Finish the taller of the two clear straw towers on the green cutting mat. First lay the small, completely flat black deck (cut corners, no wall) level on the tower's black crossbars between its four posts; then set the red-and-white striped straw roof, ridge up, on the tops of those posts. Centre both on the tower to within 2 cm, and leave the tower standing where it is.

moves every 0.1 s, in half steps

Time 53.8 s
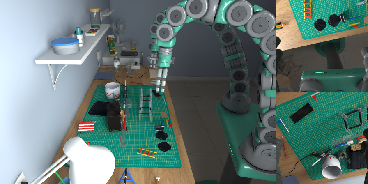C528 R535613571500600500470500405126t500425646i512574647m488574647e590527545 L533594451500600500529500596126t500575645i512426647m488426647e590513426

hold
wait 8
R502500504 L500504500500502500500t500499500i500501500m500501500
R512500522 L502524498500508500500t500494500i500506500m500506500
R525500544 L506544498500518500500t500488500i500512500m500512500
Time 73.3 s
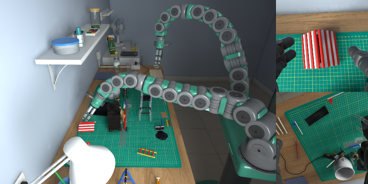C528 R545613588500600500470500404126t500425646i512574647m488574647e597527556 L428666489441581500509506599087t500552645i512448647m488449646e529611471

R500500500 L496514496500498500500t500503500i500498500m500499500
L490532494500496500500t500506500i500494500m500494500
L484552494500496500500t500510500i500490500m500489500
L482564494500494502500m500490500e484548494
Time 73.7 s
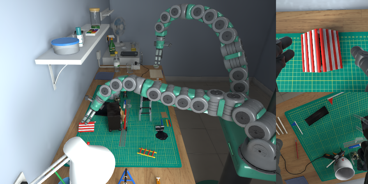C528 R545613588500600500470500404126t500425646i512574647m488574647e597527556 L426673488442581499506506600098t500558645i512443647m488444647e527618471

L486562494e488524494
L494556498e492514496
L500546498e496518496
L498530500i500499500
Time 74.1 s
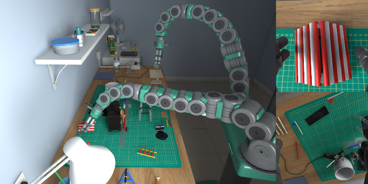C528 R545613588500600500470500405126t500425646i512574647m488574647e597527556 L424685488441581497504507600108t500563645i512438647m488438647e525623470

L500516500
L500506500
hold
hold
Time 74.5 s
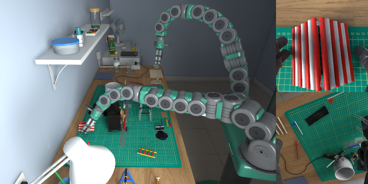C528 R545613588500600500470500404126t500425646i512574647m488574647e597527556 L424687488441580498505506600109t500564645i512438647m488438647e525624470

Lt500498500i500501500m500502500
Lt500492500i500506500m500507500
Lt500488500i500511500m500512500
Li500511500m500505500
Li500504500m500505500
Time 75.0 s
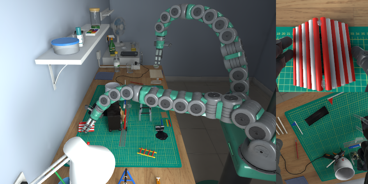C528 R545613588500600500470500404126t500425646i512574647m488574647e597527556 L424687488441581498505506600094t500556645i512445647m488446647e525624470

Lt500505501i500499500m500502500
Lt500502501i500501500m500505500
Lt500500501i500503500m500506501
Lt500494500i500506500m500507500
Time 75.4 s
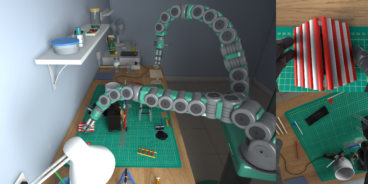C528 R545613588500600500470500404126t500425646i512574647m488574647e597527556 L424687487441581498504506600092t500557646i512448647m488448646e525624470

Lt500494500i500506500m500507500
Lt500494500
Lt500493500i500503500m500508500
Li500503500m500509500
hold
Lt500495500i500501500m500508500
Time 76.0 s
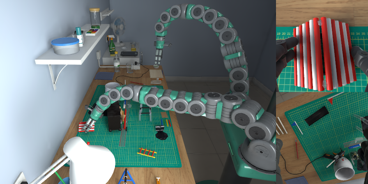C528 R545613588500600500470500404126t500425646i512574647m488574647e597527556 L424687488441581497505506600087t500556645i512454647m488449646e525625470

Lt500496500i500499500m500507500
Lm500506501
Lt500497501
L500496500i500499500m500505500
L500492500
L500484500t500497500
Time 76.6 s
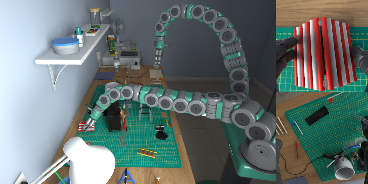C528 R545613588500600500470500404126t500425646i512574647m488574647e597527556 L424686488441581497505506600088t500556646i512453647m488449646e525624470

L500478500i500499500m500504500
L500468502
L502456502
L506442502
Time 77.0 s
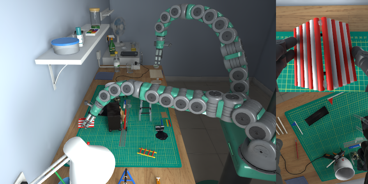C528 R545613588500600500470500405126t500425646i512574647m488574647e597527556 L424680488441581498505506600089t500556645i512453647m488449646e526619470

L512432504t500498500
L522422508500508500500e524446506
L530418511500518498500e534450503
L538422513500522498500e540434497
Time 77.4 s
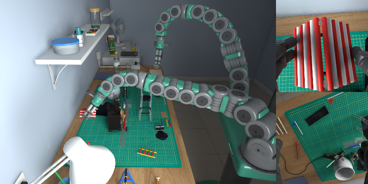C528 R545613588500600500470500404126t500425646i512574647m488574647e597527556 L429661490441581503514506599089t500557645i512453647m488449646e531607471

R500500500 L542430513500522500500t500497501e540416491
L542446515500520500500e536420487
L536452515500516500500
L526474508498510498500t500495500i500501500m500505500
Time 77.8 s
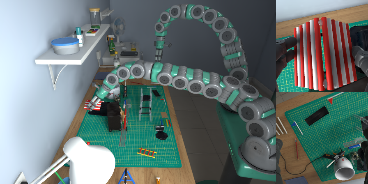C528 R545613588500600500470500404126t500425646i512574647m488574647e597527556 L437650493441580511526506596089t500557646i512453647m488449646e539590468

L510488504m500506500
hold
hold
L524490514500508500500t500497501
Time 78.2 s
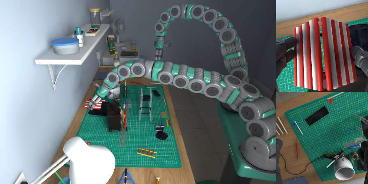C528 R545613588500600500470500405126t500425646i512574647m488574647e597527556 L439648493442581512529506596088t500556645i512453647m488449646e540588468

L548480529500518500500m500505501
L561478535500526500500i500499500e540450479
R500500500 L561478537500530500500t500497500e533452469
L567486539500534498500e525450460
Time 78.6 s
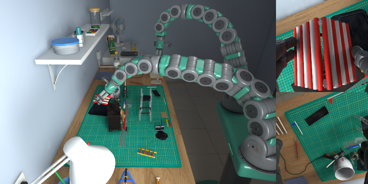C528 R545613588500600500470500404126t500425646i512574647m488574647e597527556 L453644502445580524548507588089t500556646i512453647m488449647e548578464

L569484539502536498500t500495500i500501500m500507500
L571488541500538498500t500494501i500502500
L571490541500538500500
L569492541502538500500t500495501i500501500
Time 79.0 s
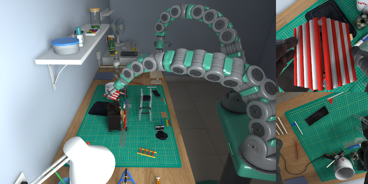C528 R545613588500600500470500405126t500425646i512574647m488574647e597527556 L468641511454580538570507571087t500556646i512454647m488449647e552568454

L571498541502538498500t500496500m500506500
L573500541500538498500t500497500i500499500
L569500539500538498500
L569500539500538498500t500497500m500505500
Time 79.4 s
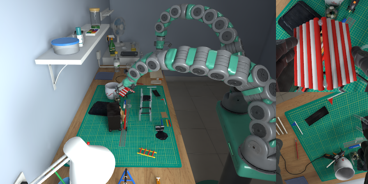C528 R545613588500600500470500405126t500425646i512574647m488574647e597527556 L484641521467580549587507548088t500556645i512453647m488449647e554564449

L571502541500536498500t500497500i500499500
L569502541500536498500
L569502541500538498500t500498500
L569504541502538498500i500499500
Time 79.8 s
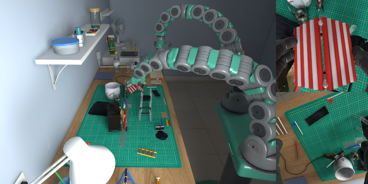C528 R545613588500600500470500404126t500425646i512574647m488574647e597527556 L499641529480581556597506525089t500556645i512453647m488449647e556563449

L567506543502538500500m500504500
L567508541500534500500
L565508539500528498500
L555506533500520498500t500496501m500505500
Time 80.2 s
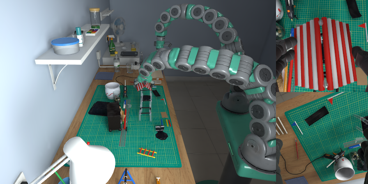C528 R545613588500600500470500405126t500425646i512574647m488574647e597527556 L515643539496580560600506498089t500557645i512452647m488449646e558564454

L540506525500510500500i500501500
L524504516
Lt500495500
hold
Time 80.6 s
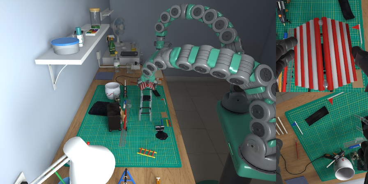C528 R545613588500600500470500405126t500425646i512574647m488574647e597527556 L520643542497580560600506496088t500556645i512453647m488449646e560564456

Lt500496500
hold
L500510500t500498500
L498520498i500499500
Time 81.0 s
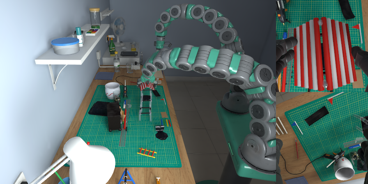C528 R545613588500600500470500404126t500425646i512574647m488574647e597527556 L520644542497580560600506496088t500556645i512453647m488449646e559565456

L498522498m500505500
L498520498
L500516498
L502512500
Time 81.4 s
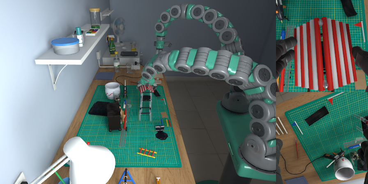C528 R545613588500600500470500404126t500425646i512574647m488574647e597527556 L519649542497580560600506496089t500556645i512452647m488449646e558567456

L500506500
L500502500
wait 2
Lm500504501
Lt500499500m500502500
Lt500501500m500499500
Li500499500
Lt500502500i500497500m500498500
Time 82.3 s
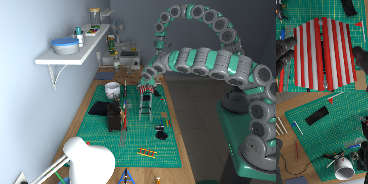C528 R545613588500600500470500405126t500425646i512574647m488574647e597527556 L519650542497580560600506496091t500558645i512452647m488448646e558568456

Lt500503500i500496500m500498500
Lt500505500i500494500m500495500
Lt500506500i500489500m500491500
Lt500503500m500493500
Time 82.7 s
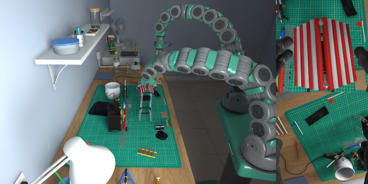C528 R545613588500600500470500404126t500425646i512574647m488574647e597527556 L519650542497580560600506496104t500563645i512443647m488441647e558568456

hold
Lt500499500
hold
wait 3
L500490498
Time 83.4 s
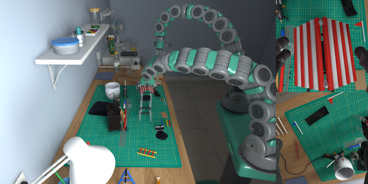C528 R545613588500600500470500405126t500425646i512574647m488574647e597527556 L519650542497580560600506496106t500563645i512440647m488439646e558568456

L502476496
L504460492
L506446486
L509436470
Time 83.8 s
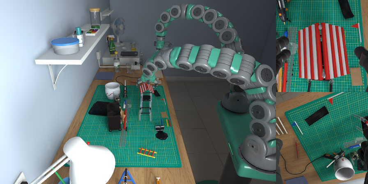C528 R545613588500600500470500404126t500425646i512574647m488574647e597527556 L520641540497580560600506496106t500563645i512440647m488439646e559562453

L515432454
L517436438
L521450432
L521456432
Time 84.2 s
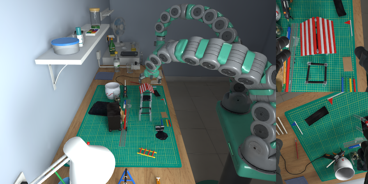C528 R545613588500600500470500404126t500425646i512574647m488574647e597527556 L524628527497580560600507497106t500563645i512440647m488439646e562551438

L521466438e513476432
L517472448e511484444
L511478460
L508486476
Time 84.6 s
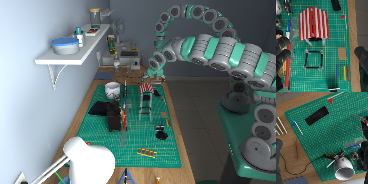C528 R545613588500600500470500404126t500425646i512574647m488574647e597527556 L528622517497580560600507496106t500563645i512440647m488439646e565546425

hold
hold
L500500500
hold
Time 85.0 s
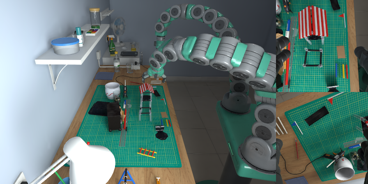C528 R545613588500600500470500405126t500425646i512574647m488574647e597527556 L529621515497580560600506496106t500563645i512440647m488439646e565545424

hold
hold
hold
hold
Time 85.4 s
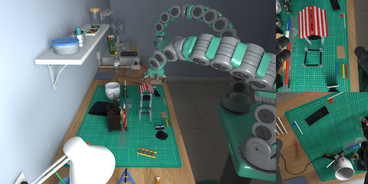C528 R545613588500600500470500404126t500425646i512574647m488574647e597527556 L529621515497580560600506496106t500563645i512440647m488439646e565545424

hold
hold
hold
hold
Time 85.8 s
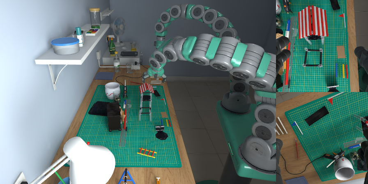C528 R545613588500600500470500404126t500425646i512574647m488574647e597527556 L529621515497580560600506496106t500563645i512440647m488439646e565545424

done
